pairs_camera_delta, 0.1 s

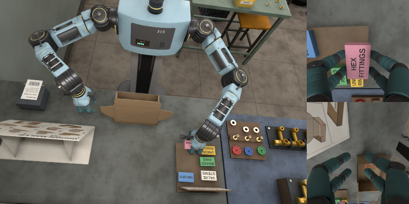R -286 18 943, 6 44 90, 4 -90 44, 26, tips 18 -21 131, 19 21 131, -19 21 131, -19 -21 131. L 190 210 1017, -12 45 88, 6 -89 46, 39, tips 19 27 131, 19 -28 131, -19 -28 131, -19 28 131. Base. Camera 1062, 12 -45 -89

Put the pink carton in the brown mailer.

R: position x=+0 y=+0 z=+0 grip=+1 thumb thumb_x=+0 thumb_y=+0 thumb_z=+0 index index_x=+0 index_y=+1 index_z=-1 middle middle_x=+0 middle_y=+1 middle_z=+0 ring ring_x=+0 ring_y=+0 ring_z=+0 | L: position x=+10 y=-65 z=-9 rotation rx=+0.3 ry=+3.5 rz=+6.8 grip=-15 thumb thumb_x=+0 thumb_y=-7 thumb_z=-2 index index_x=+0 index_y=+12 index_z=-3 middle middle_x=+0 middle_y=+11 middle_z=-2 ring ring_x=+0 ring_y=-11 ring_z=-2 | base forward=+0 left=+0 turn_left=+0.0
